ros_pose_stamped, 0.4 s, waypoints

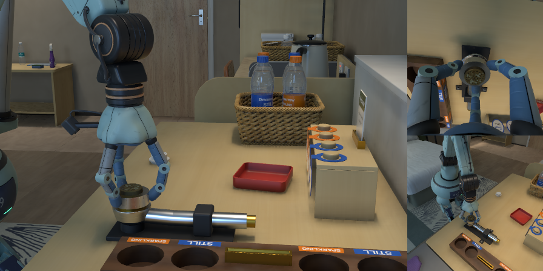R 462 -149 872, 0 0 -100, 20 98 0, 51, tips 0 -33 146, 27 16 146, -30 19 146. Base. Camera 857 -861 1179, -34 91 -25, 94 35 -1
pose: {position: {x: 0.4616, y: -0.1489, z: 0.8716}, orientation: {x: 0.099, y: 0.995, z: 0.000, w: 0.002}}
gripper: {position: 0.0506}
thumb: {thumb_x: 0.0000, thumb_y: -0.0332, thumb_z: 0.1456}
index: {index_x: 0.0273, index_y: 0.0162, index_z: 0.1458}
middle: {middle_x: -0.0295, middle_y: 0.0185, middle_z: 0.1461}
base: {forward: 0.0000, left: 0.0000, turn_left: 0.000}

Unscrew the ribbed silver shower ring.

pose: {position: {x: 0.4632, y: -0.1509, z: 0.8758}, orientation: {x: -0.345, y: 0.939, z: -0.002, w: 0.001}}
gripper: {position: 0.0360}
thumb: {thumb_x: 0.0000, thumb_y: 0.0059, thumb_z: 0.1245}
index: {index_x: -0.0178, index_y: -0.0088, index_z: 0.1108}
middle: {middle_x: 0.0150, middle_y: -0.0115, middle_z: 0.1110}
base: {forward: -0.0002, left: 0.0001, turn_left: 0.000}
